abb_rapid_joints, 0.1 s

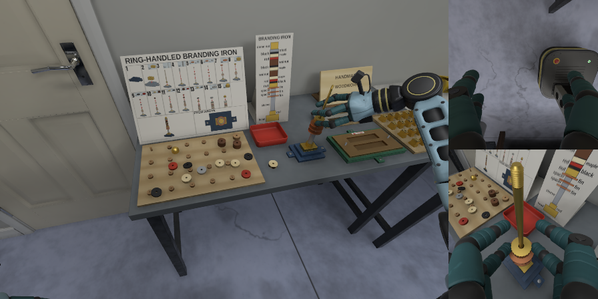R joints 29 55 3 79 95 -80 37, 572 -407 944, 57 60 -56, 73 -68 0, 32, tips 19 -24 131, 19 24 131, -19 18 132, -19 -24 132. L joints 85 114 -105 143 -105 76 -59, 250 369 789, 0 0 -100, 0 -100 0, 112, tips 19 66 131, 19 -66 131, -19 -66 131, -19 66 131. Torso joints 600. Base. Head -12 45. Camera 131 -17 1302, 69 -15 -71, -21 -98 0
T_ROB_R: MoveAbsJ [28.7,54.6,2.6,78.5,95.0,-80.1,37.3], vmax, fine, tool0;
T_ROB_R: g_MoveTo 31.8;
T_ROB_R: Set_thumb [18.6,-24.1,131.0];
T_ROB_R: Set_index [18.6,24.0,131.2];
T_ROB_R: Set_middle [-18.6,18.4,132.0];
T_ROB_R: Set_ring [-18.6,-23.7,132.4];
T_ROB_L: MoveAbsJ [84.6,113.9,-105.3,143.4,-105.1,76.3,-58.9], vmax, fine, tool0;
T_ROB_L: g_MoveTo 111.7;
T_ROB_L: Set_thumb [18.6,66.1,131.0];
T_ROB_L: Set_index [18.6,-66.1,131.0];
T_ROB_L: Set_middle [-18.6,-66.1,131.0];
T_ROB_L: Set_ring [-18.6,66.1,131.0];
Set_torso [599.6];
Set_base [0.0,0.0,0.0];
Set_head [-11.9,44.9];

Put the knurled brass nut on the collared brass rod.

T_ROB_R: MoveAbsJ [8.5,57.3,12.5,101.8,77.1,-61.2,71.1], vmax, fine, tool0;
T_ROB_R: g_MoveTo 32.4;
T_ROB_R: Set_middle [-18.6,14.6,131.0];
T_ROB_R: Set_ring [-22.6,-19.0,131.5];
T_ROB_L: MoveAbsJ [84.7,113.7,-105.1,143.4,-104.9,76.5,-58.8], vmax, fine, tool0;
Set_torso [598.8];
